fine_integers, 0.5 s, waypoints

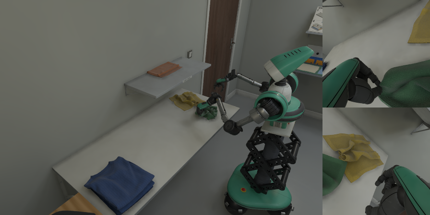R 564 -242 159, 8 -1 -100, 100 0 8, 32, tips 15 14 124, 15 79 126, 6 44 74, -10 40 66, -22 39 59. L 579 98 68, 10 6 -99, -85 -51 -12, 0, tips 14 -41 124, 17 -56 126, 6 -45 63, -10 -43 56, -22 -42 51. Base. Camera -119 1631 1170, 50 -69 -53, -82 -58 -2
56379,-24223,15900,21761,21742,774,3237,1473,1397,12434,1493,7904,12550,613,4365,7434,-974,4016,6580,-2150,3909,5948,57937,9833,6768,-26418,14963,-914,0,1435,-4061,12372,1663,-5595,12571,644,-4478,6257,-999,-4311,5601,-2179,-4157,5115,0,0,0

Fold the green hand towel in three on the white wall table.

56376,-24205,15901,21759,21738,769,3225,1481,1395,12436,1522,7893,12545,611,4356,7434,-975,4017,6592,-2132,3911,5953,57803,10631,7053,-26195,15094,-895,0,1769,-6430,11288,2105,-2965,11273,642,-4474,6287,-1017,-4279,5542,-2136,-4133,5140,-3,6,-2
